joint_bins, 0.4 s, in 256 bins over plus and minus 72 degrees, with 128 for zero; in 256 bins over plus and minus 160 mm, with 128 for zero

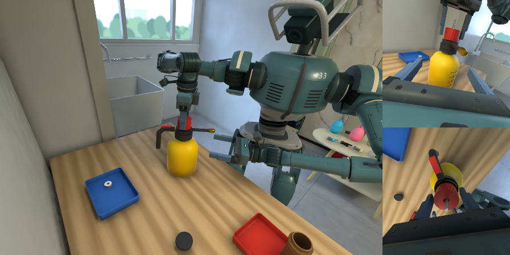R joints 77 90 -63 132 -81 100 120, 301 -355 223, 0 0 -100, -98 -21 0, 63. L joints 68 8 -112 105 -66 -27 -50, 294 -231 150, 9 -100 0, -100 -9 0, 110. Torso joints 433. Base. Camera 851 -161 534, -83 -25 -50, -33 94 7

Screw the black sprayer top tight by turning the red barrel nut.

125 129 131 129 128 127 45 145 128 128 128 128 128 128 128 255 128 128 128 128
